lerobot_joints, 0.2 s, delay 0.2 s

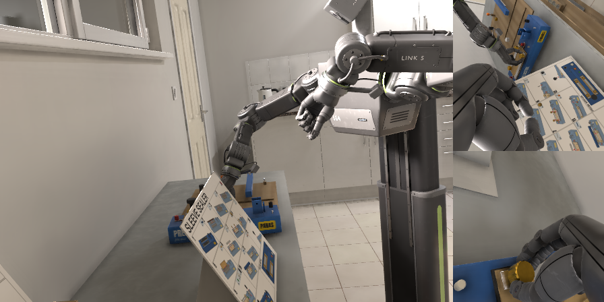R joints 52 59 -81 113 35 -50 52, 487 -205 85, -1 0 -100, 96 29 -1, 17, tips 12 23 104, 19 53 105, 5 54 105, -9 36 47, -18 35 42. L joints 123 76 -111 113 122 -64 -92, 471 269 367, 57 -2 -82, 34 92 21, 0, tips 15 -31 91, 16 -48 92, 6 -37 62, -8 -34 56, -18 -33 50. Torso joints 791. Base. Camera 1009 1031 535, -40 -90 -18, -90 42 -13
{"right_j1.pos": 52.5, "right_j2.pos": 59.4, "right_j3.pos": -80.6, "right_j4.pos": 112.9, "right_j5.pos": 34.7, "right_j6.pos": -50.0, "right_j7.pos": 51.7, "right_grip.pos": 22, "right_thumb_x.pos": 12.2, "right_thumb_y.pos": 23.5, "right_thumb_z.pos": 103.8, "right_index_x.pos": 19.5, "right_index_y.pos": 53.4, "right_index_z.pos": 105.0, "right_middle_x.pos": 4.9, "right_middle_y.pos": 53.7, "right_middle_z.pos": 104.6, "right_ring_x.pos": -8.8, "right_ring_y.pos": 35.7, "right_ring_z.pos": 46.9, "right_little_x.pos": -18.4, "right_little_y.pos": 35.0, "right_little_z.pos": 42.4, "left_j1.pos": 123.3, "left_j2.pos": 76.1, "left_j3.pos": -111.3, "left_j4.pos": 112.5, "left_j5.pos": 121.9, "left_j6.pos": -64.2, "left_j7.pos": -92.3, "left_grip.pos": 0, "left_thumb_x.pos": 14.8, "left_thumb_y.pos": -31.0, "left_thumb_z.pos": 90.7, "left_index_x.pos": 16.0, "left_index_y.pos": -47.6, "left_index_z.pos": 92.0, "left_middle_x.pos": 5.6, "left_middle_y.pos": -36.8, "left_middle_z.pos": 62.4, "left_ring_x.pos": -8.5, "left_ring_y.pos": -34.0, "left_ring_z.pos": 55.5, "left_little_x.pos": -18.3, "left_little_y.pos": -33.2, "left_little_z.pos": 50.2, "t1.pos": 791.5, "forward.pos": 0.0, "left.pos": 0.0, "turn_left.pos": 0.0}

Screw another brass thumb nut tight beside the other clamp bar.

{"right_j1.pos": 52.9, "right_j2.pos": 58.8, "right_j3.pos": -81.6, "right_j4.pos": 113.9, "right_j5.pos": 30.6, "right_j6.pos": -53.2, "right_j7.pos": 59.3, "right_grip.pos": 22, "right_thumb_x.pos": 11.6, "right_thumb_y.pos": 22.6, "right_thumb_z.pos": 103.9, "right_index_x.pos": 19.5, "right_index_y.pos": 54.4, "right_index_z.pos": 105.0, "right_middle_x.pos": 4.9, "right_middle_y.pos": 54.7, "right_middle_z.pos": 104.7, "right_ring_x.pos": -9.0, "right_ring_y.pos": 35.9, "right_ring_z.pos": 46.6, "right_little_x.pos": -17.8, "right_little_y.pos": 34.3, "right_little_z.pos": 43.0, "left_j1.pos": 123.4, "left_j2.pos": 76.1, "left_j3.pos": -111.3, "left_j4.pos": 112.6, "left_j5.pos": 121.9, "left_j6.pos": -64.3, "left_j7.pos": -92.2, "left_grip.pos": 0, "left_thumb_x.pos": 14.8, "left_thumb_y.pos": -31.1, "left_thumb_z.pos": 90.7, "left_index_x.pos": 16.0, "left_index_y.pos": -47.7, "left_index_z.pos": 92.1, "left_middle_x.pos": 5.5, "left_middle_y.pos": -36.8, "left_middle_z.pos": 62.5, "left_ring_x.pos": -8.5, "left_ring_y.pos": -34.0, "left_ring_z.pos": 55.6, "left_little_x.pos": -18.2, "left_little_y.pos": -33.2, "left_little_z.pos": 50.2, "t1.pos": 790.7, "forward.pos": 0.0, "left.pos": 0.1, "turn_left.pos": 0.0}
